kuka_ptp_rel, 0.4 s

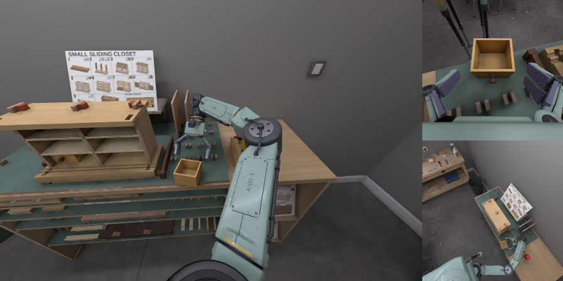R joints 33 107 -103 69 -34 114 -126, 687 54 90, -68 18 -71, 25 97 0, 120. Torso joints 618. Base. Camera 243 -5 511, 80 -4 -60, -6 -100 0

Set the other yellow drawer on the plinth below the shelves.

PTP_REL {A1 3.48, A2 -1.20, A3 0.14, A4 8.89, A5 -0.75, A6 -5.61, A7 2.42}
